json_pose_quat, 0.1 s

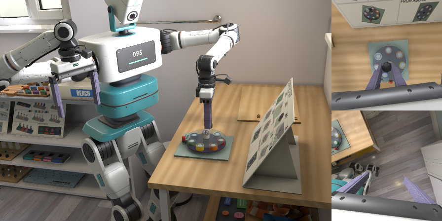R 262 -358 304, 0 0 -100, 0 -100 0, 128. L 418 120 105, -1 0 -100, 55 -83 0, 33. Base. Camera 1287 -889 748, -68 61 -40, 69 72 -7
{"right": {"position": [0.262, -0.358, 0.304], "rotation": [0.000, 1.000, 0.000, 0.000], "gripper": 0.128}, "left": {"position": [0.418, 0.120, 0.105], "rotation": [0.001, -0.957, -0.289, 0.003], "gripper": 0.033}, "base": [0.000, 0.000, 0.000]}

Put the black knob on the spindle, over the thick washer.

{"right": {"position": [0.262, -0.359, 0.304]}, "left": {"position": [0.416, 0.108, 0.102], "rotation": [0.000, -0.958, -0.288, 0.002], "gripper": 0.022}}
